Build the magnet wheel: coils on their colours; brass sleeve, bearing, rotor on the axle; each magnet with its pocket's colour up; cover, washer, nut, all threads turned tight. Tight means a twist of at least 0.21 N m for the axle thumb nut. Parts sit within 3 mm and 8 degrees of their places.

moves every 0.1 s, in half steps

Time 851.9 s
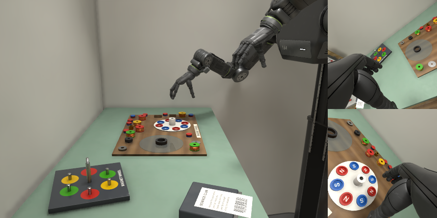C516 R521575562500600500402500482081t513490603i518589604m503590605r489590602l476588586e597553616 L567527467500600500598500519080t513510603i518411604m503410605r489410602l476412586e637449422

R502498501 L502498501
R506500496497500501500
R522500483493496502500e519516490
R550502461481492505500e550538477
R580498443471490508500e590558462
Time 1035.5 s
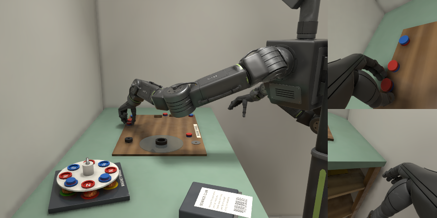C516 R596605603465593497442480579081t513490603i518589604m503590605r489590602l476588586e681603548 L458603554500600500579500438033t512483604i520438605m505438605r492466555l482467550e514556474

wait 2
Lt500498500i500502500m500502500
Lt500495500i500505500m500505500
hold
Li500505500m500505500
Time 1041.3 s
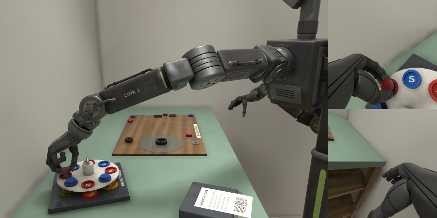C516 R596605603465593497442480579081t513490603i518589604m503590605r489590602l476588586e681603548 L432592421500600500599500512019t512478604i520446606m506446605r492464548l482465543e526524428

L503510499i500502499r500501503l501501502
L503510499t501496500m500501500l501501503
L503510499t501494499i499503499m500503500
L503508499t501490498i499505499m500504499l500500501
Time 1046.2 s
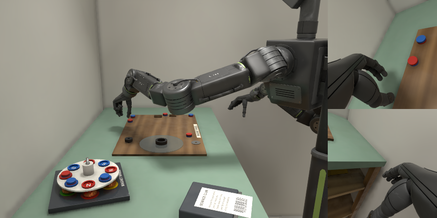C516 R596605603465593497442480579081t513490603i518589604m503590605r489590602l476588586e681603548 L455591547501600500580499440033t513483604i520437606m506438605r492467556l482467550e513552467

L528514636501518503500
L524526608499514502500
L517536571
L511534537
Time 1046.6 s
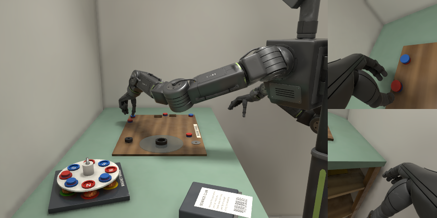C516 R596605603465593497442480579081t513490603i518589604m503590605r489590602l476588586e681603548 L458595564500600499575500434033t513483604i520437606m506438605r492467556l482467550e513554482

L506524513502502501500
L503512503
hold
hold
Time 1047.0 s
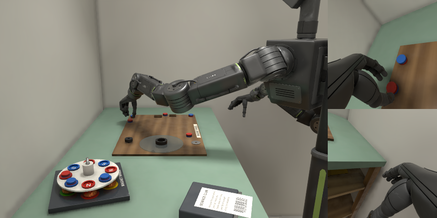C516 R596605603465593497442480579081t513490603i518589604m503590605r489590602l476588586e682603548 L458598565500600500575500434033t513483604i520437606m506438605r492467556l482467550e514556484

hold
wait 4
L501498496
hold
hold
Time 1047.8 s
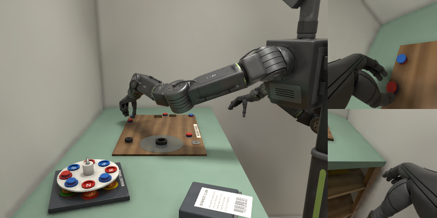C516 R596605603465593497442480579081t513490603i518589604m503590605r489590602l476588586e682603548 L458598564500600500575500434033t513483604i520437606m506438605r492467556l482467550e514556484

hold
hold
L504508501
L504520501
L504528501
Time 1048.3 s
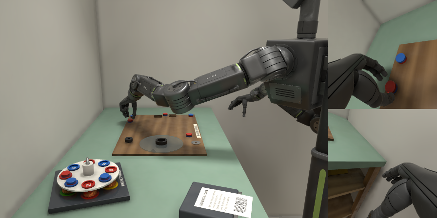C516 R596605603465593497442480579081t513490603i518589604m503590605r489590602l476588586e682603548 L458599565500600500575500434033t513483604i520437606m506438605r492467556l482467550e514556484

L503530499
hold
L501512498
hold
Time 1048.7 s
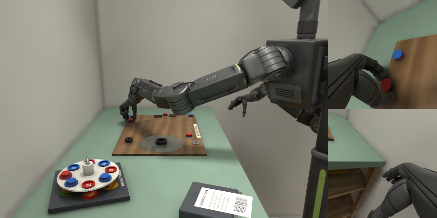C516 R596605603465593497442480579081t513490603i518589604m503590605r489590602l476588586e682603548 L458603564500600500575500434033t513483604i520437606m506438605r492467556l482467550e515558484

hold
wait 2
Lt500496500i500507499m500505500
hold
Lm500505500
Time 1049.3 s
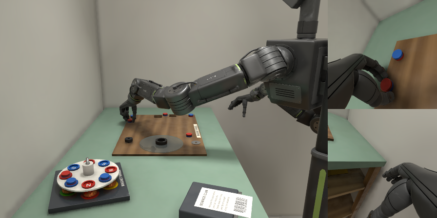C516 R596605603465593497442480579081t513490603i518589604m503590605r489590602l476588586e682603548 L458603565500600500575500434026t513481604i520442605m506441605r492467556l482467550e515558484

Lt500497500i500503500m500504500
Lt500497500
Lt500497500
Lt500495499i499502499m500503499r500500499l500500499
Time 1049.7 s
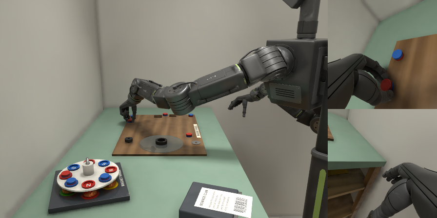C516 R596605603465593497442480579081t513490603i518589604m503590605r489590602l476588586e682603548 L458603565500600500575500434021t513479604i520445605m506445605r492467556l482467550e515558484

Lt501481494i498509497m499509496r500500498l500500498
Lt503471488i498515495m499515493r500500497
Li498514496m499514494l500500498
L503488499t503474489r500500497l501500498
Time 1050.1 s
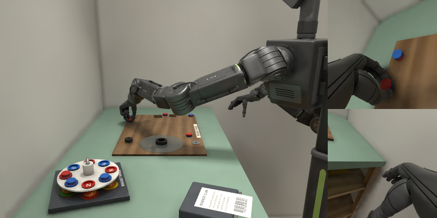C516 R596605603465593497442480579081t513490603i518589604m503590605r489590602l476588586e682603548 L458603565500600500575500434017t513476604i520446605m505446605r492467553l482467548e515558484

L503470497t502477491i498513496m500513495
L501456477500496500500t501481494i499510497m500510496r500500498l501500498
L497448443500490500500t501486496i499508498m500508497r500500498l500500498
L490452404500486500500t500490498i499506499m499506498r500500498
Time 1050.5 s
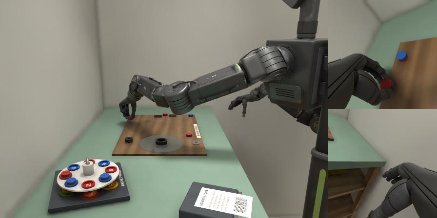C516 R596605603464593497442480579081t513490603i518589604m503590605r489590602l476588586e682603548 L458598562500600500576500435017t513476604i520446605m505446605r492467551l483467546e514556481

L487464375500482500500t500493499i499504499m500504499r500500498l500500498
L485474357500478500500t500495499i499503499m500503499
L484482350498474499500t500496499i500502499m500502499r499499499l500499499e505460377
L485484348498472499500t500497499i500501499r499498500l500499500
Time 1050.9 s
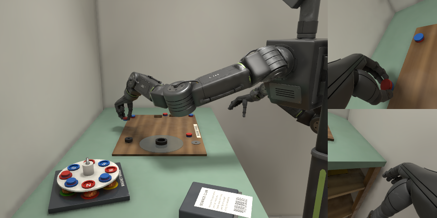C516 R596605603464593497442480579081t513490603i518589604m503590605r489590602l476588586e682603548 L456594542500600501583501444019t513478605i520446605m505446605r492467549l482467544e514552463

L485484348498470499500t500498500m500501500r499499501l500500501
L485484348500468500500t500495499m500502500r500499502l500500502
L485484348500466500500t500491498i499504500m500504499r500500501l500500501
L485484348500466500500t501488497i499505499m500506498r500499499l500499499
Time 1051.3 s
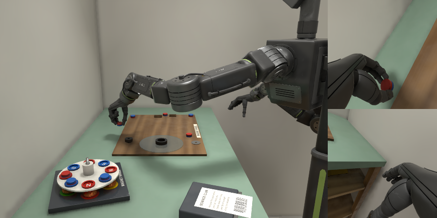C516 R596605603464593497442480579081t513490603i518589604m503590605r489590602l476588586e682603548 L453592519500600500591501458019t512478604i520446605m505446606r492465550l482466546e516543446

L485484348498464499500t501490497
L484484350498464499500t501491498r500499498
L484484350498464499500t500493498i500504499m500505498l500500499
L484484350500466500500t500494499m500504499
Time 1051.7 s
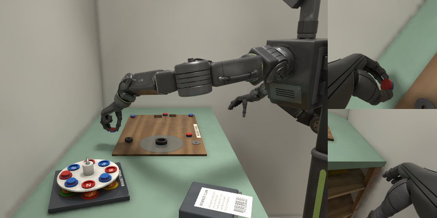C516 R596605603464593497442480579081t513490603i518589604m503590605r489590602l476588586e682603548 L450590495500600500597500476018t513478604i520446605m505446605r492464548l482465544e521530434

L485484348500466500500i500503500
L485482348500468500500t500494499r500500501l501500501
L485482348500468500500t500495499i499502500m500503499l501501501
L483482347498470499500t500496499r500501502l501501502e530446478
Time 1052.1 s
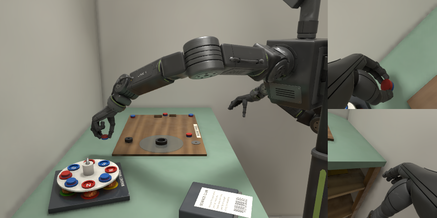C516 R596605603464593497442480579081t513490603i518589604m503590605r489590602l476588586e681603548 L447588472500600501600500493019t512478605i520446606m505446606r492464549l482466544e527516428

L483484347498472499500t500497499i499501499m500502499r500501502l500501502e530458479
L484488350498474499500r500501503
L487498357500478500500l500500502
L490512384499484502500t500495499r500500502
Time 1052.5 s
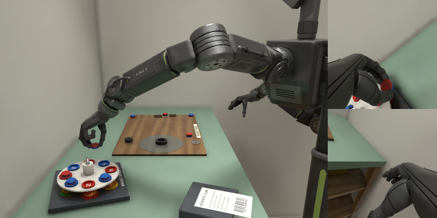C516 R596605603464593497442480579081t513490603i518589604m503590605r489590602l476588586e681603549 L444587449501600500600499507020t512479604i520446605m505446606r492466552l482467547e531511425

L494526422499488502500t501491498i500504499m500504498r499500500
L497530458t501487497i500506499m500506498r500500498l500500498
hold
Lr500500498
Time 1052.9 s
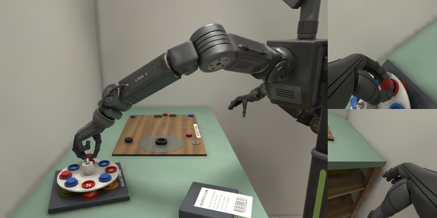C516 R596605603465593497442480579081t513490603i518589604m503590605r489590602l476588586e681603549 L443591439500600500599500512018t513477604i521447605m506446605r492466551l482466546e531511425

L503502499t501491498i499504499r500500498l501499498
Lt501493499i499503499m499505498
Lt501495499i499502499m499504499r500499499l500499499
Lt500496499m500503499r500499500l500500501
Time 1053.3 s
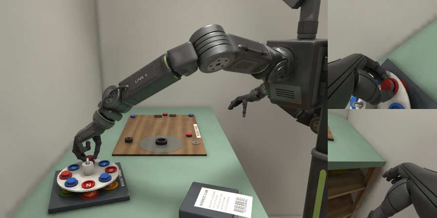C516 R596605603465593497442480579081t513490603i518589604m503590605r489590602l476588586e681603549 L443591439500600500599500512019t513478605i520446605m505447605r492466549l482465544e530512425

Lt500496499i500501499m500502499r500500501
Lt500497499i500501500r500500502l500501502
Lr500501503l500501502
Lt500492499i499503500m500503499r500500502
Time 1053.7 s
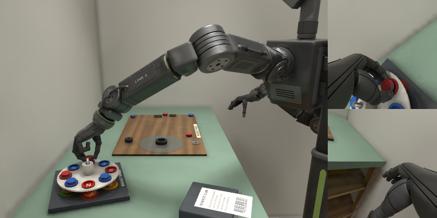C516 R596605603465593497442480579081t513490603i518589604m503590605r489590602l476588586e681603549 L443592439500600500599500512020t513479604i520446605m505446605r492465551l482466546e530512425

Lt500489498i499505499m500505498r500500499l501500499
hold
Lt500492499i499504499m500504499r500500498
Lt500495499i499503499r500499498l500499499
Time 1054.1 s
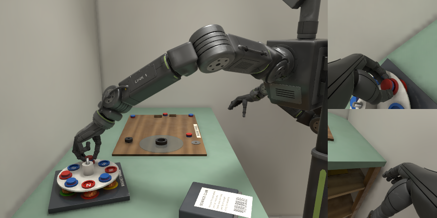C516 R596605603465593497442480579081t513490603i518589604m503590605r489590602l476588586e681603549 L443591439500600500599500512019t513478605i520446606m505446605r492465550l482466545e530512425

Lt500496499i500502499m500503499r500499500
L502498501t500497499m500502499r500500501l500500501
L502502501501500503500t500497499i500501500r500501502l500501502
L500506500r500501503l500501503
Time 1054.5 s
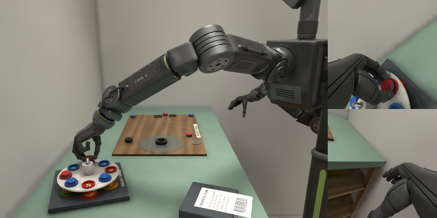C516 R596605603465593497442480579081t513490603i518589604m503590605r489590602l476588586e681603549 L443592439500600500599500512020t513479605i520446605m505446605r492465551l482466546e530512425

L500508500
L500508500501500503500
L502508501t500497500r500500501
L503508499l501500501
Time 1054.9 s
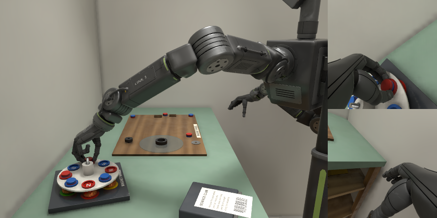C516 R596605603465593497442480579081t513490603i518589604m503590605r489590602l476588586e681603549 L442593439498600501599501512020t513479605i520446606m505446605r492466553l482467548e530513425

L504506500m500501500r500500501
hold
hold
Lt500498499
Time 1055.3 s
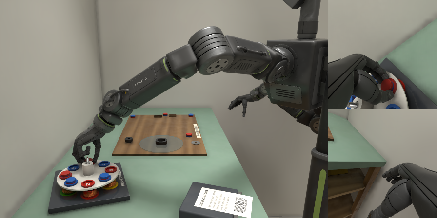C516 R596605603465593497442480579081t513490603i518589604m503590605r489590602l476588586e681603549 L443594439498600501599502512020t512479605i520446606m505446606r492466554l483467549e530513425

L502500501
Lr500500501
Li500501500
Lt500499500i500500499m500501500r499500500
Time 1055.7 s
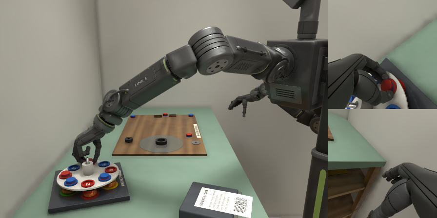C516 R596605603465593497442480579081t513490603i518589604m503590605r489590602l476588586e681603549 L442594439498600501599502512020t512479604i520446606m505446605r492466554l483467549e530513425

Lt500501500i500499500m500499500r500500499
Li500498500m500498500
Lt500502500i500497500m500497500
Lt500503500i500497500m500496500
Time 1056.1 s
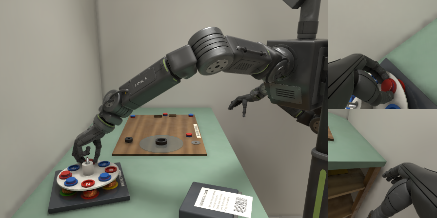C516 R596605603465593497442480579081t513490603i518589604m503590605r489590602l476588586e681603549 L442594439498600501599502512023t512481605i520444606m505445605r492466554l482467549e530513425

Lt500505500i500493500m500491500
Lt500503500m500491500r500500501l500500501
Lt500501500m500492500
Lm500499500
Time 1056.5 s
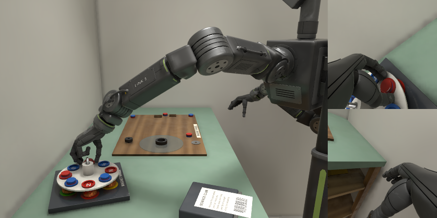C516 R596605603465593497442480579081t513490603i518589604m503590605r489590602l476588586e681603549 L442594439498600501599502512034t512484605i520438606m505436605r492466554l482467549e530513425

L503494499r500500501
L504478501500502500500
L505462510m500501500
L508454544500508500500m500501500
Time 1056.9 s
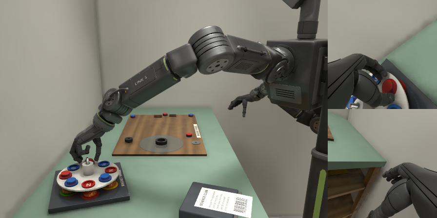C516 R596605603465593497442480579081t513490603i518589604m503590605r489590602l476588586e681603549 L442592440498600501599502512034t512484605i520437606m505437605r492466555l482467550e530512425

L513458582500512500500
L517472621500518500500
L520486641500522500500
L522498653500526500500
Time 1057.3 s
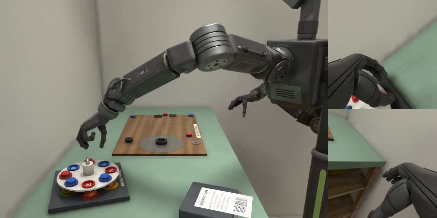C516 R596605603465593497442480579081t513490603i518589604m503590605r489590602l476588586e681603549 L444587455499600501600501504033t512484605i520437606m505438605r492466555l482467550e530512425

L521502654500530500500
L522502657500532500500
L522502657500534500500
L522502657500536500500
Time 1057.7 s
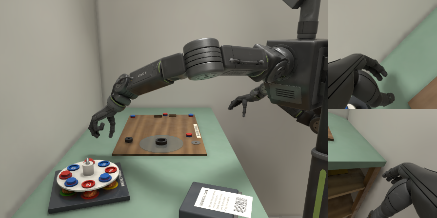C516 R596605603465593497442480579081t513490603i518589604m503590605r489590602l476588586e681603549 L447588478499600500599501488033t512484605i520437606m505438605r492466555l482467550e525520429

L522502657502538501500
L522502657502538501500
L522502657502538501500
L522502657500540500500
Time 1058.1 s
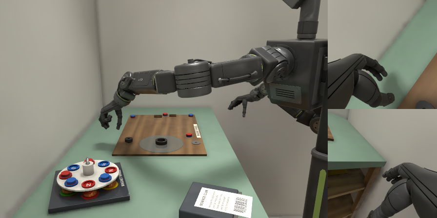C516 R596605603465593497442480579081t513490603i518589604m503590605r489590602l476588586e681603548 L450589503499600501595501469033t512484605i520437606m505438605r492466555l482467550e520534436

L522502657500540500500
L522502657500540500500
L524502658500538500500e473560614
L524502658500538500500
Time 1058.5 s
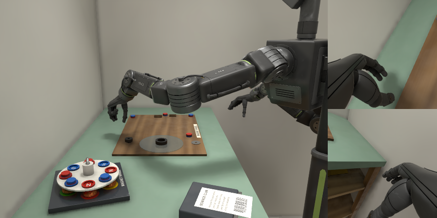C516 R596605603465593497442480579081t513490603i518589604m503590605r489590602l476588586e681603548 L453590527500600500586500450033t512484605i520437606m505438605r492466555l482467550e515547452

L523502660500536500500
L523502660502534501500
L522502657501532503500
L522502657501530503500
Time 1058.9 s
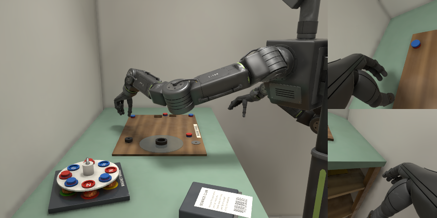C516 R596605603465593497442480579081t513490603i518589604m503590605r489590602l476588586e681603548 L456591551501600500575500434033t512484605i520437606m505438605r492466555l482467550e512553472

L523504655499528502500
L523510651500526500500
L521518637502522501500
L516532601501516503500
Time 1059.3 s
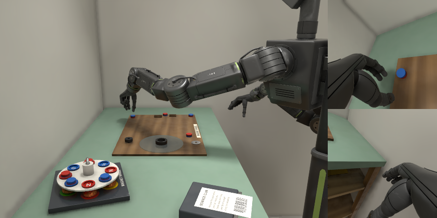C516 R596605603465593497442480579081t513490603i518589604m503590605r489590602l476588586e681603548 L459592574501600500565499424033t512484605i520437606m505438605r492466555l482467550e515553494

L511540560
L505534526
hold
hold
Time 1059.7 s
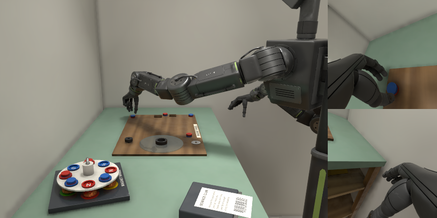C516 R596605603464593497442480579081t513490603i518589604m503590605r489590602l476588586e682603548 L460597582500600500562500421033t512484605i520437606m505438605r492466555l482467550e517553503

L501502498500500500500
hold
L503498499
L503500499
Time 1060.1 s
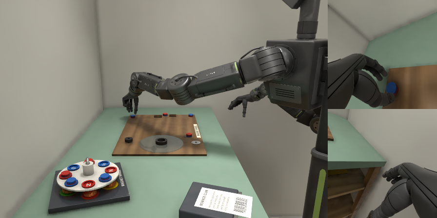C516 R596605603464593497442480579081t513490603i518589604m503590605r489590602l476588586e682603548 L460598582500600500562500421033t512484605i520437606m505438605r492466555l482467550e517553503

L503508497
L503518497
L503526499
L503528499
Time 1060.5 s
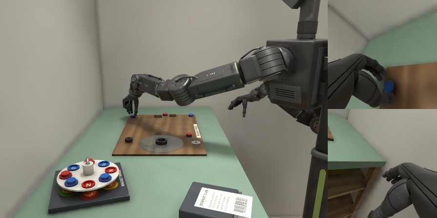C516 R596605603464593497442480579081t513490603i518589604m503590605r489590602l476588586e681603548 L460601582500600500562500421033t512484605i520437606m505438605r492466555l482467550e518554503

L503522499
hold
hold
hold
hold
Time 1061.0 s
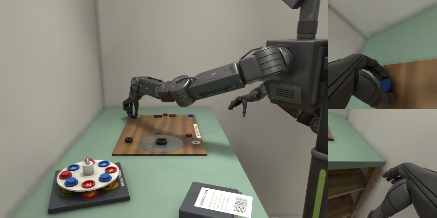C516 R596605603464593497442480579081t513490603i518589604m503590605r489590602l476588586e681603548 L460603582500600500562500421033t512484605i520437606m505438605r492466555l482467550e519555504

Lt500497500i500504500m500503500
Lt500495500i500506500m500505500
Lt500495500i500506500
Lt500495500i500505500m500505500
Lt500499500i500501500m500501500
